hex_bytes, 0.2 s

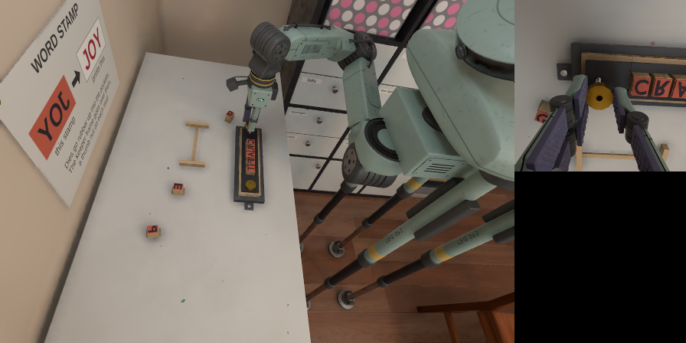R 90 580 595, -1 100 1, 7 1 -100, 25. Base. Camera 658, 15 80 58, 98 -18 0

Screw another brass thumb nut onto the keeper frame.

8167ED8687E87F47D3E17800800800
